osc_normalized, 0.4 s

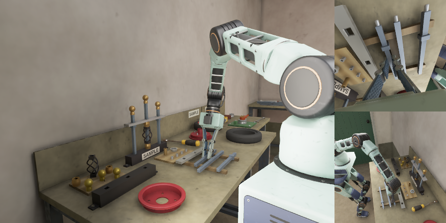R 501 -285 32, -7 33 -94, -97 -22 0, 11. Base. Camera -63 459 369, 73 -67 -15, -68 -74 -3

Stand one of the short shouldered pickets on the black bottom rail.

[0.030, 0.061, 0.203, -0.078, -0.021, -0.001, 1.00, 0.000, 0.000, 0.000]
